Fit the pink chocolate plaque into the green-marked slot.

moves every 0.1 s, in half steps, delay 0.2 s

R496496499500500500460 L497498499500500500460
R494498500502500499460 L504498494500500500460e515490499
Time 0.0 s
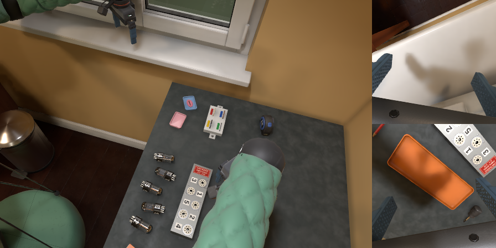C557 R542669300500600500439500579110e474574200 L452679465500600500439500579110e336669487

R492500501506500500460 L514500484500502500460e520474503
R486504503514502503460 L530502466502506499500e535448509
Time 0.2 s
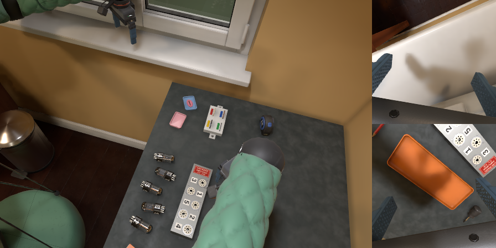C557 R542669300500600500439500579102e474574200 L452679465500600500439500579110e336669487

R479508506519502506460 L549506446503510501460e554426508
R474510505524504506465 L563506433504512501472e571414502
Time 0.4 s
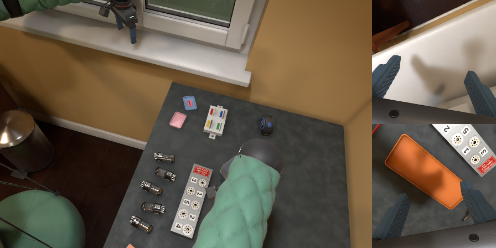C557 R541670301500600503439497579061e474575198 L454679463499600500439500580078e337666488

R471510508527504505500 L572508427504512501500e582412492
R469512509530504506500 L573512425503512501500e591434476
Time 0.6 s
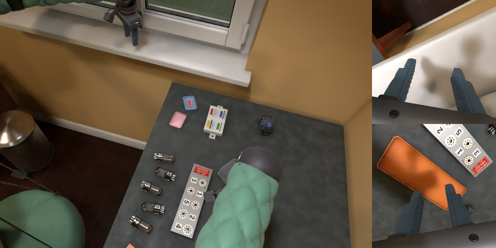C557 R539671301497599510440490579021e472579195 L460680457499600502443498582043e341659489

R469510509530502506500 L573512427503512501500e594470460
R469510509530502506500 L574518429503514501500e596496448
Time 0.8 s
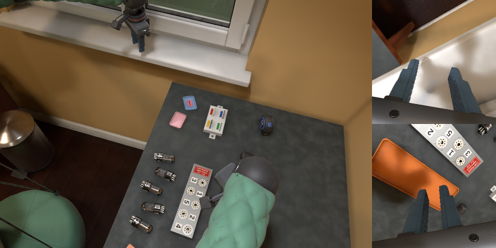C557 R536673302496598520441481579017e470585190 L467682449498600504446496584042e348650489

R471510508528504507500 L574522433504514501500e592504443
R471510508528504507500 L574524433504512499500e591504440
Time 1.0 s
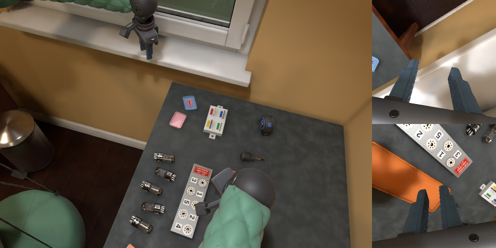C557 R534674303494595530442472576017e468593184 L475684441498600505450495586042e357646486

R469508509528502507500 L574524433502512499500
R469510507530502506500 L576526432503512501500
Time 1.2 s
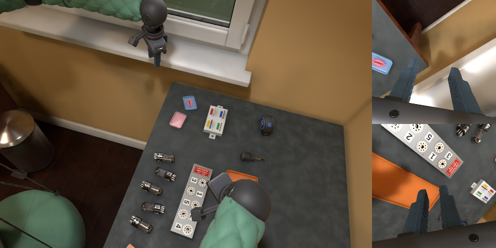C557 R531676305491590542445461573017e464605178 L485687433497600507455493589042e370645478

R470508506530504506500 L576526432504512501500
R470510506528504507500 L574526433504512501500
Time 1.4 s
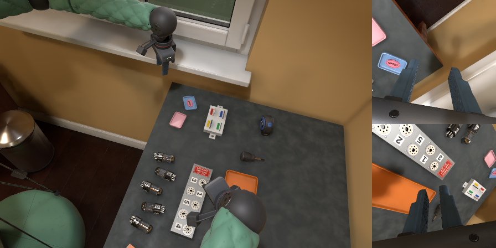C557 R528677305490587549446454570017e462609176 L491689428497600507458493590042e374646475

R469508507528504507500 L574528435504514501500
R467508510528502507500 L571532444504514501500e576498417
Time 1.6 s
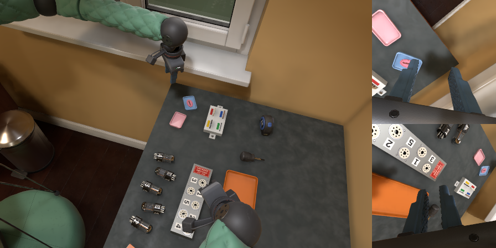C557 R526679306489581557448446566017e459618172 L499692421497600509462491592042e382646468

R469508507529502504500 L561538463504512501500
R471506508527502505500 L549548495504512499500
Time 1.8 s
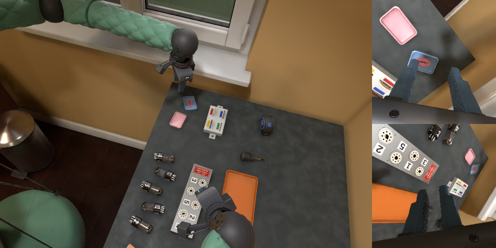C557 R523680307488575565450439561017e455626170 L507696414496599510467489594042e390647460

R469508509528502507500 L535562526504512499500
R472508517528502507500e487536498 L520572544504512501500
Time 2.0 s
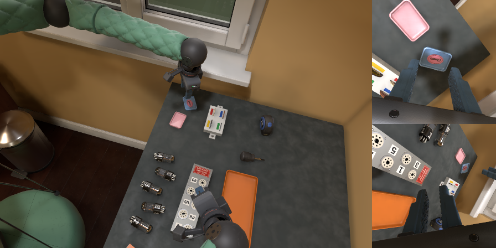C557 R521681307487568573452432555017e451633168 L514700411496599512471488595042e396646454

R476510521528500507500 L511580543504512501500
R483506523521498505500 L503568533504510499500
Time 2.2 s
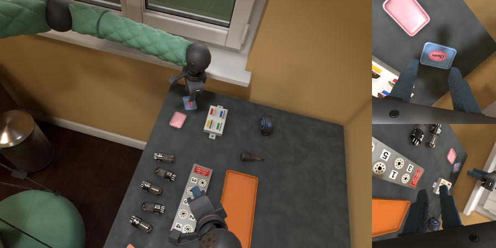C557 R518682308486560579454426549017e448640166 L517707414497599513475486596042e399648450

R490504520514496503500 L498548518502506499500
R492500513509498501500 L496524508
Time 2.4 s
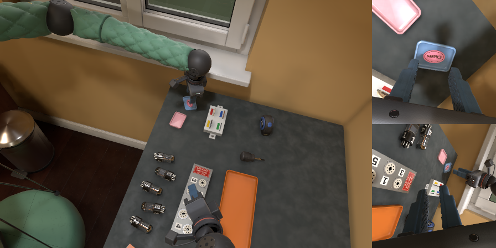C557 R516684311485552584456420541017e446644166 L518716418496599515479485597042e399651448

hold
hold
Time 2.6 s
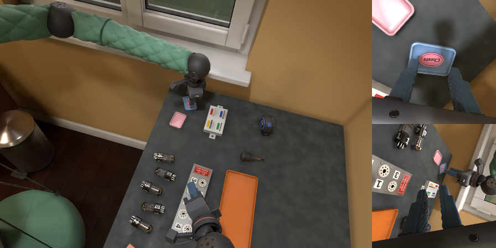C557 R516684313483548586456418537017e446646166 L518720419497599515481484597042e398653448

L498496501
L498498501
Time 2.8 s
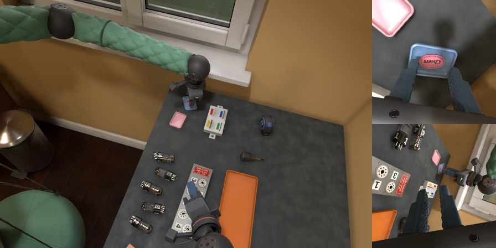C557 R516685313483547586456418537017e446647167 L518721420497599515481484597042e398654448

hold
hold
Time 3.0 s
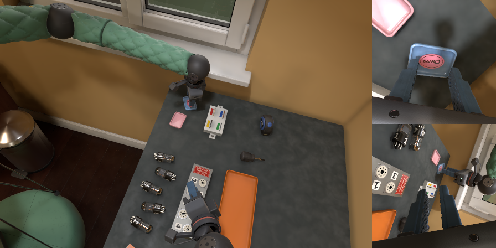C557 R516685313483547586456418537017e446647167 L518721420497599515481484597042e398654448

L496494499
L494492500
hold
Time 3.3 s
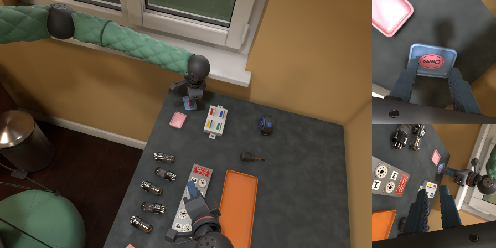C557 R516685314483547586456418537017e446647167 L518721420497599515481484597042e398654448

hold
R496496499
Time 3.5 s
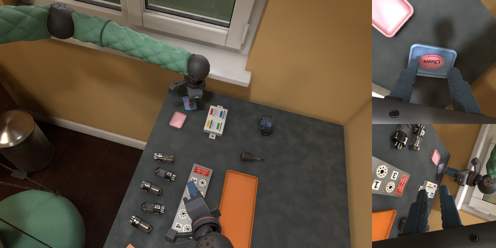C557 R516685313483547586456418537017e446647167 L518721420497599515481484597042e398654448

hold
hold
L498502501500502500500
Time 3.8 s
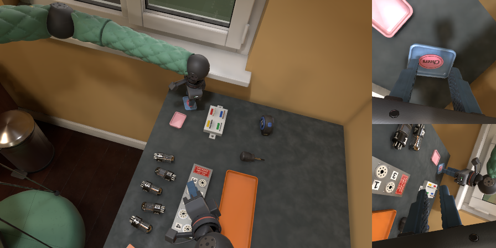C557 R516685314483547586456418537017e446647167 L518720420497599515481484597042e398654448

L498510501
L499516503
L499518503
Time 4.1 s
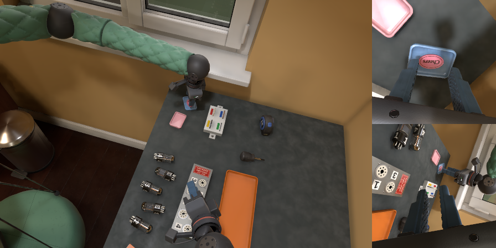C557 R516685313483547586456418537017e446647167 L518721420497599515481484597042e398654448

L498514501e512504481
L497510497
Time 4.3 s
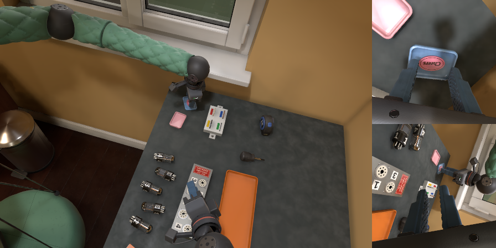C557 R516685313483547586456418537017e446647167 L518723420497599515482484597042e398655447

L499502496497500499500
L498500494495500498500
